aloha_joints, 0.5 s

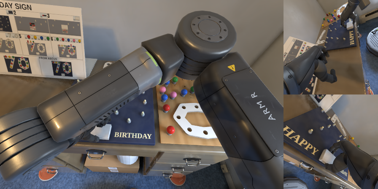R joints 125 -3 -97 111 81 -107 123, 409 45 46, -5 -19 -98, 96 -28 0, 39, tips 16 19 124, 23 73 126, 7 73 125, -10 42 56, -22 42 51. L joints 102 59 -55 79 112 -97 -49, 546 338 154, 0 0 -100, -25 97 0, 31, tips 16 -15 107, 16 -79 107, 6 -44 74, -10 -40 66, -22 -39 59. Torso joints 110. Base. Head -15 33. Camera 224 -20 411, 62 -22 -75, -25 -97 8
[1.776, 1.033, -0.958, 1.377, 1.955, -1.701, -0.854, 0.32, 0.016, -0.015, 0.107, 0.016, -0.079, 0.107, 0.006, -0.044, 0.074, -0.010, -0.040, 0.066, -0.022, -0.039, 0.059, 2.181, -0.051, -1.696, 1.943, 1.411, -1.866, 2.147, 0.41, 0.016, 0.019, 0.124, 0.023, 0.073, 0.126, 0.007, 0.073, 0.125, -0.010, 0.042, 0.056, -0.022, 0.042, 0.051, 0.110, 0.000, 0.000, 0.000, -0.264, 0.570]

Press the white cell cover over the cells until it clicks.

[1.777, 1.031, -0.959, 1.375, 1.954, -1.702, -0.854, 0.32, 0.016, -0.016, 0.107, 0.016, -0.079, 0.107, 0.006, -0.044, 0.075, -0.010, -0.040, 0.066, -0.021, -0.039, 0.060, 2.154, -0.058, -1.726, 1.948, 1.384, -1.853, 2.166, 0.26, 0.019, 0.055, 0.112, 0.021, 0.055, 0.121, 0.006, 0.056, 0.119, -0.010, 0.042, 0.057, -0.022, 0.042, 0.051, 0.110, 0.000, 0.000, 0.001, -0.263, 0.568]
